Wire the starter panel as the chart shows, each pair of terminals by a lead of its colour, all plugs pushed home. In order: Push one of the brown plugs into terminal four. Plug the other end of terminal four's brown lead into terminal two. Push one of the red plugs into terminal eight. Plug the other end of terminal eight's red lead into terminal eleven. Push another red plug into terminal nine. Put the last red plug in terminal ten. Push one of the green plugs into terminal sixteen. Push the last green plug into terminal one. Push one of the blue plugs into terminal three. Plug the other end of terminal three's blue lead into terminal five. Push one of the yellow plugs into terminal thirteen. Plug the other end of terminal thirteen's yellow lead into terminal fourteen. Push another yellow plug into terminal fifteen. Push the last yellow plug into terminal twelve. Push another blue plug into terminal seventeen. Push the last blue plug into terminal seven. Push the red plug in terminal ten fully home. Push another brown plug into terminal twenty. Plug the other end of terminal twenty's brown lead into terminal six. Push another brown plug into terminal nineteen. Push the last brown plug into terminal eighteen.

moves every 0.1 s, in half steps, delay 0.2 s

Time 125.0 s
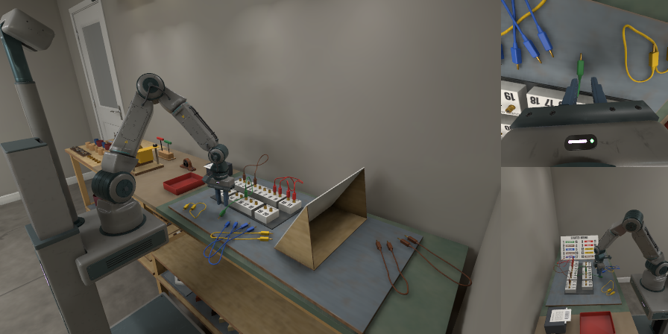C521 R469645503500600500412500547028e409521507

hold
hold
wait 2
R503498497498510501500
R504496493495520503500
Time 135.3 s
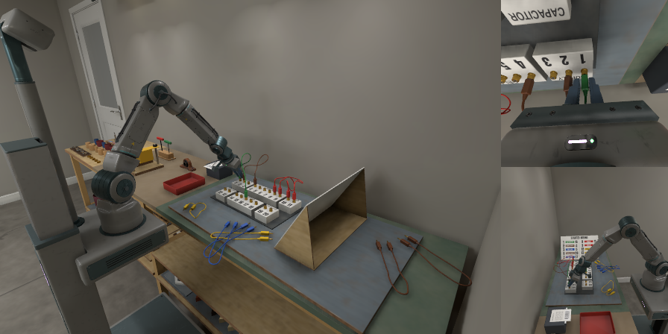C521 R485638569538585537431500572017e407526516

R473428457495518528500
R478436456494522534500
R478440456496524532500
R482448455499528531500
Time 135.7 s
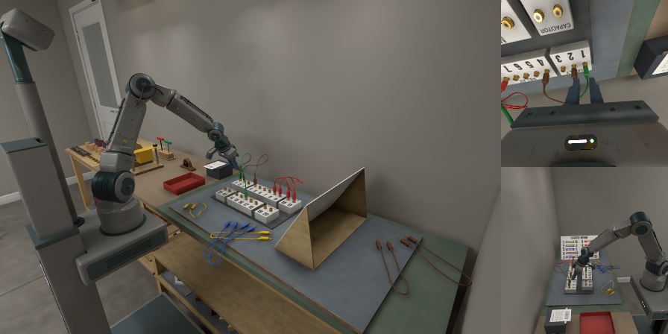C521 R479621560527591532439491579017e395520513

R485460453497530528500e486492490
R487472450496532524500e489494495
R490480446495532521500
R493488443495534519500
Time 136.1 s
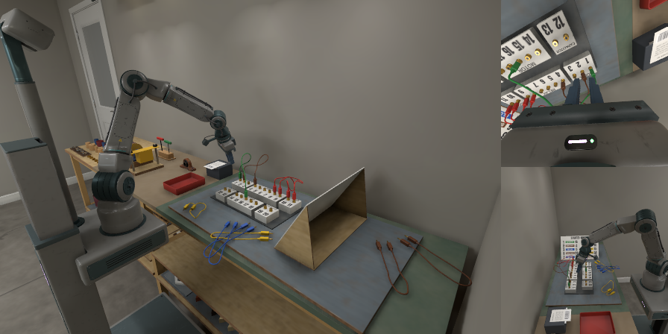C521 R476612550515595526461482590017e392517510

R493494443496536518503
R493500443494536517500
R496504439492536515500
R500508438492536515500
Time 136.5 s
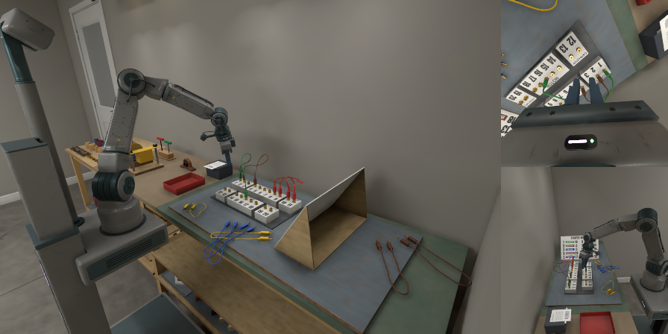C521 R474610538508598520488482597017e391516509

R498510440494536515500
R500514438494534515500e515512514
R498516438494536515500
R498516440494536517500
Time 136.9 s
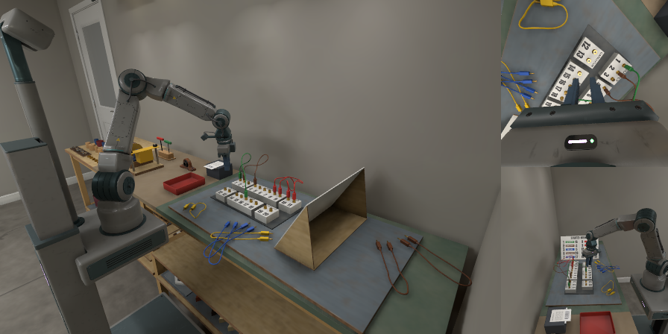C521 R474613524502599514515486598020e394518510

R498516438496536518500
R500516438496536516500
R500516440498536516500
R498516440500534516500
